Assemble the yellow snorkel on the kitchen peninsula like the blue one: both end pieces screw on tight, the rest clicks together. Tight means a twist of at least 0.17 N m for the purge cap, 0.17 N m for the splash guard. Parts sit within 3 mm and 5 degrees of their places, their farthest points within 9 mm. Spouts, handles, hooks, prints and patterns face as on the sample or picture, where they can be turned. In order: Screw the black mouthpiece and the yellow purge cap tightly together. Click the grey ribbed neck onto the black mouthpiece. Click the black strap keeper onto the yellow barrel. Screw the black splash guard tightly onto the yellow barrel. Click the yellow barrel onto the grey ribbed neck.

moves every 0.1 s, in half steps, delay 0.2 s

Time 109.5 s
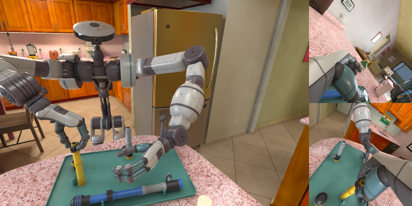C522 R427595381501600501600499502024t521536653i530580655m506581654e299524423 L471602367402520493492499600063t522484653i530401654m506400654e557527479

hold
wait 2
R501498502 L500498503
hold
hold
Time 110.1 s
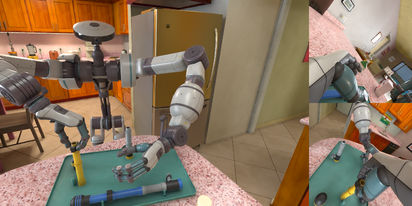C522 R427595381501600501600499502024t521536653i530580655m506581654e299524423 L471602367402520493492499600063t522484653i530401654m506400654e557527479

hold
R500522500 L500500500
R499542498e501516494
R499560498e502520493
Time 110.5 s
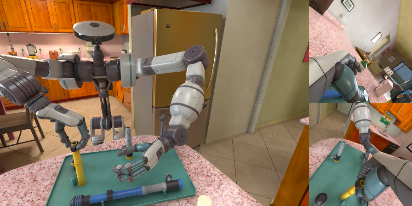C522 R427594381501600501600499502024t521536653i530580655m506581654e299524423 L471602367402520493492499600063t522484653i530401654m506400654e558527479

R499558498e502520493
R500556500e502522493
R501550502e504520492
R503532500
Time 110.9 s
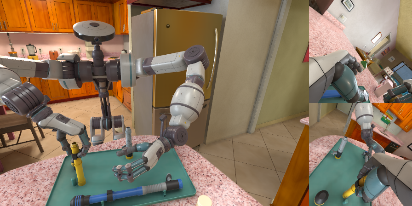C522 R427604380501600501600499503024t521536653i530580655m506581654e300527422 L471602367402520493492500600063t522484653i530401654m506400654e558527480

R500520500
R498514501
R498514501
R500518500
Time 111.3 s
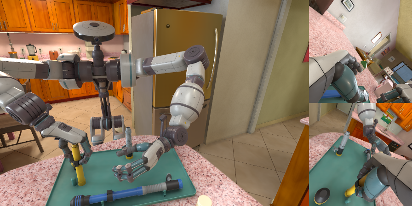C522 R427612381501600501600499503024t521536653i530580654m506581654e300530420 L471602367402520493492499600063t522484653i530401654m506400654e558527480

hold
R500518500
hold
hold
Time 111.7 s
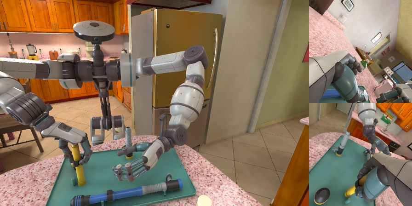C522 R427612381501600500600499502024t521536653i530580654m506580654e300531420 L471602368402520493492499600063t522484653i530401654m506400654e557527479

hold
hold
L502498496
L502498493
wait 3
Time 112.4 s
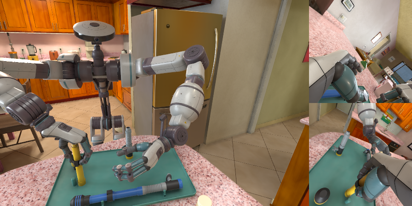C522 R427612381501600500600499502024t521536653i530580654m506580654e300531420 L471602367402520493492499600063t522484653i530401654m506400654e557527479

R499514498
R499508498
R500504500
R500498500
R498494501
R498490501
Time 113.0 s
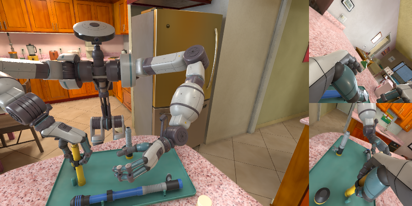C522 R427612381501600500600499502024t521536653i530580654m506580654e300531420 L471602367402520493492499600063t522484653i530401654m506400654e557527479

hold
hold
hold
hold
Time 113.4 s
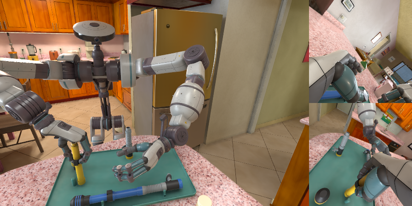C522 R427610381501600500600499503024t521536653i530580654m506581654e300530421 L471601367402520493492500600063t522484653i530401654m506400654e557527479

hold
hold
L500504503
R500502500 L498504504
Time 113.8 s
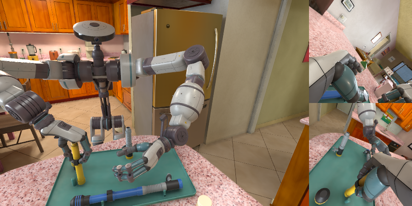C522 R427610381501600501600499503024t521536653i530580654m506581654e300530421 L471602367402520493492499600063t522484653i530401654m506400654e557527479

hold
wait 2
R500504500t502520494i500488496m500494497
R500508500t500502500i500499500m500499500 L500502500
R500512500t500499500i500501500m500501500e502500499
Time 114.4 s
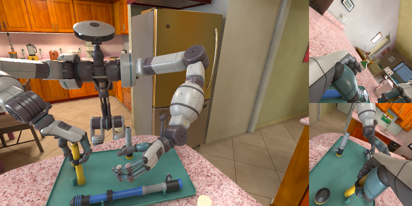C522 R427610381501600501600499503024t521536653i530580654m506581654e300531421 L471602367402520493492499600063t522484653i530401654m506400654e558527480

R500512500e502500499
Rt500500499i500501500m500501500
Rt500500499m500501500
Rt500496500i500504500m500505500
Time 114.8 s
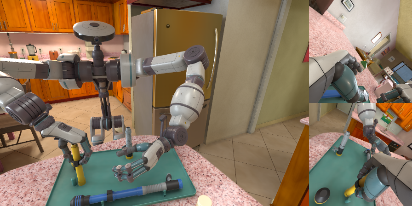C522 R427612381501600500600499503028t521533653i530582655m505582655e300531420 L471602367402520493493499600063t522484653i530401654m506400654e558527479

Rt501493500i500508500m501508500
Rm501506500
Rt501497500i500503500m500502500
R500488500t500499500m500501500
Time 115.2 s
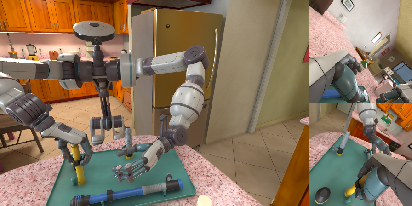C522 R427612381501600501600499503035t521530653i530586655m505586655e300531420 L471602367402520493492499600063t522484653i530401654m506400654e558527479

R500466500t500496500i500503500m500504500
R500434500500494500500t500493500i500507500m500507500e496478508
R501406502500484500500t500490500i500510500m500510500e500474507
R498400507500470500500t500492500i500508500e502484503
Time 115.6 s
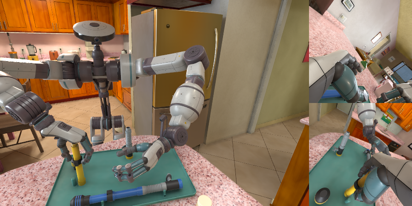C522 R427610381501600501600499502043t521526653i530589655m506590655e300530421 L471602367402520493492499600063t522484653i530401654m506400654e558527479

R491416517500454500500e509498495
R479468531500446500500e504520492
R467530548500446500500e492540493
R459580562501448502500e484554495
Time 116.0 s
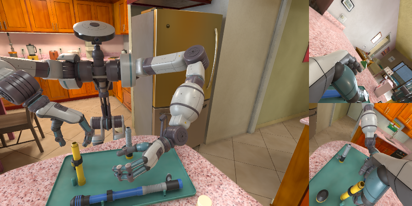C522 R426591382501600500598499522062t521517653i530600655m506600655e300527421 L471602367402520493493499600063t522484653i530401654m506400654e558527479

R454598568501450502500e482558496
R458596563501454502500e486552498
R464596555501460502500e490550497
R476588541501468502500e499542496
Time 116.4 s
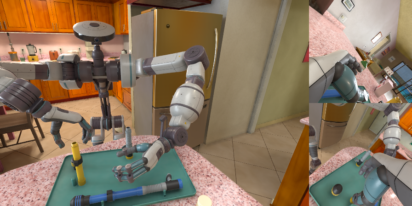C522 R418602394501600500583499556063t521516653i530600655m506600655e297536421 L471602367402520493492499600063t522484653i530401654m506400654e558527479

R487574523503480500500e505534494
R495544506501490502500e506520495
R498522501e505510496
Re502502499
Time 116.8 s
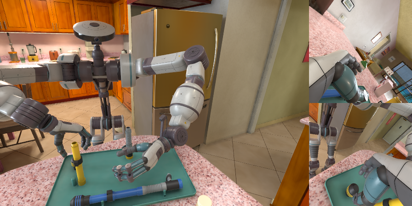C522 R413619402501600500568499573063t521516653i530600655m506600655e296545420 L471602367402520493492499600063t522484653i530401654m506400654e558527480

R500500500500500500500
hold
hold
R502510499501500502500t500505500i500496500m500496500
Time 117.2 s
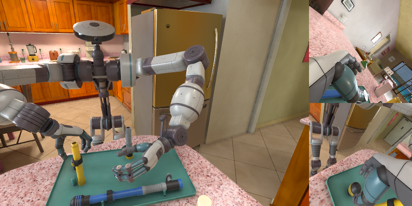C522 R413622402500600501567499574063t521516653i530600655m506600655e297546420 L471602367402520493493499600063t522484653i530401654m506400654e557527479

R502520499501500504500t500507500i500495500m500495500
R502528499i500495500m500495500
R502528499t500504500i500495500m500495500
R500528500t500503500i500494500m500495500e503508498
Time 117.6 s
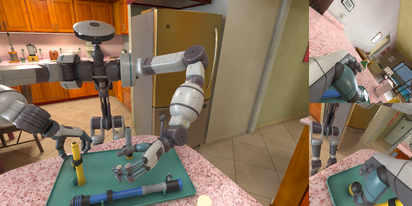C522 R413624402499600501567500574057t521519653i530597655m506597655e298547419 L471602367402520493492499600063t522484653i530401654m506400654e557527479

R500528500t500503500i500494500m500495500e503506498
R500526500t500503500i500494500m500495500
R500526500t500503500i500494500m500495500
R500516500t500503500i500494500m500495500
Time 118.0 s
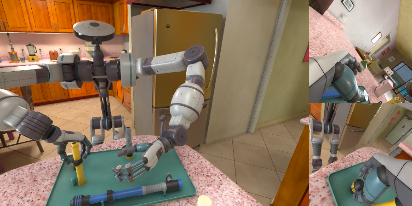C522 R413629402499600501567500574046t521524653i530590655m506591655e299549418 L471602367402520493492499600063t522484653i530401654m506400654e557527479

Rt500504500i500494500m500495500
Rt500504500i500494500m500495500
Rt500499500i500499500m500495500
Rm500495500
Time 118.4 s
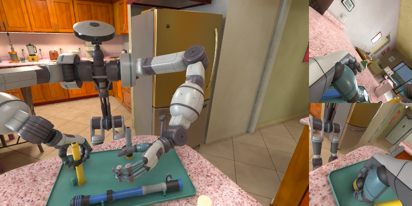C522 R413633402498600501567500574038t521527653i530584655m506586655e299551418 L471602367402520493492499600063t522484653i530401654m506400654e557527479

Rt501508499i500493498m500498499
Rt502523496i499485496m500495498
Rt502529493i499482495m500494497
Rt502527493
